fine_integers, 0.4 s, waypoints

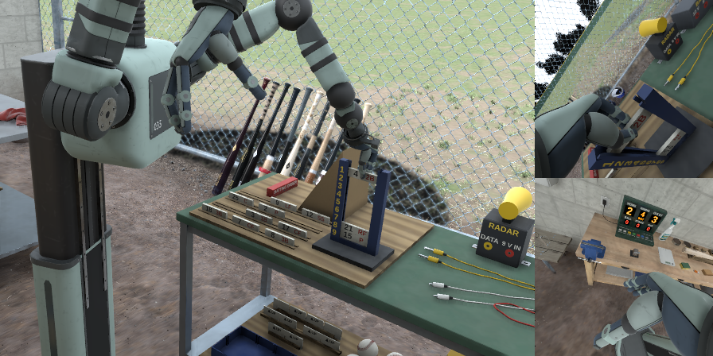R 397 -425 601, 48 -6 -88, -70 -63 -34, 81, tips 13 -10 103, 18 89 104, 3 90 105, -11 90 102. L 533 386 248, 1 0 -100, -44 -90 0, 3, tips 12 -29 104, 18 -44 106, 4 -45 104, -11 -43 102. Base. Camera 599 -1021 766, -22 90 -37, 96 26 7
39724,-42520,60096,-26120,12598,-7035,8060,1251,-1034,10329,1776,8898,10428,330,8962,10528,-1056,8989,10218,53263,38624,24800,30598,-7096,149,254,1237,-2926,10437,1783,-4419,10587,384,-4460,10421,-1086,-4331,10214,0,0,0

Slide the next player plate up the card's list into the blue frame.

39813,-42534,60055,-26114,12597,-7033,8060,1251,-1032,10330,1776,8897,10428,329,8961,10529,-1056,8988,10219,53367,38549,17335,30602,-7098,155,0,1434,-5575,9236,1614,-2472,9611,402,-4034,10196,-1031,-3962,10035,-1,-6,-2
